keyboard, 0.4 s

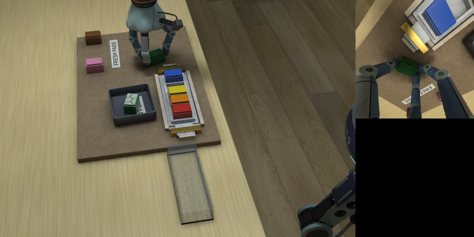R -93 706 1017, 0 100 0, -89 0 -46, 31, tips 0 -44 147, 11 9 147, -10 9 147. Base. Camera 745, -2 67 74, 100 3 0

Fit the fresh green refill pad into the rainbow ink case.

> r14 x15
